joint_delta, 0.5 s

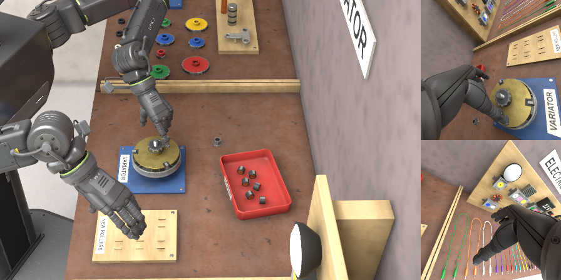R joints 141 54 -120 90 99 -71 32, 561 -307 342, 0 0 -100, 100 0 0, 81, tips 13 -10 103, 18 89 104, 3 90 105, -11 90 102, -24 88 86. L joints 112 52 -109 137 63 -62 68, 423 104 135, 0 0 -100, -90 43 0, 61, tips 13 11 103, 13 -89 104, 5 -37 62, -8 -34 55, -18 -32 50. Torso joints 634. Base. Camera 979 -905 1235, -27 66 -70, 92 39 1

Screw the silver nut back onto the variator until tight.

L497579485438543551353473t500482501i500523501m500500500r500500500l500500499 B500500500
